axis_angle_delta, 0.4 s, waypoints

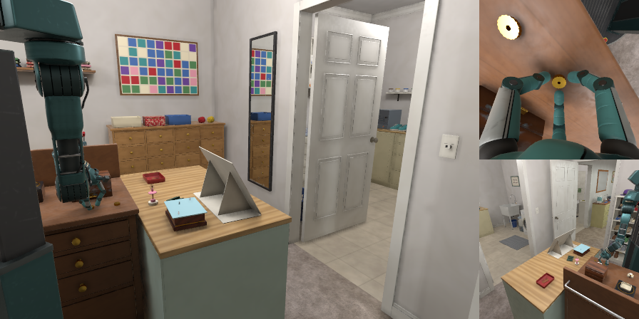R 321 278 81, 0 0 -100, -95 31 0, 34, tips 0 -26 153, 22 13 153, -22 12 152. Base. Camera -422 -773 545, 88 41 -23, 43 -90 1

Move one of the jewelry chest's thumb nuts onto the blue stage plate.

position: 0.0 0.0 -0.5; rotation: 0.75 0.32 -0.58 0.5; gripper: 2.8; thumb: 0.0 0.5 0.0; index: -0.4 -0.3 0.0; middle: 0.3 -0.2 0.0
base: 0.0 0.0 0.0
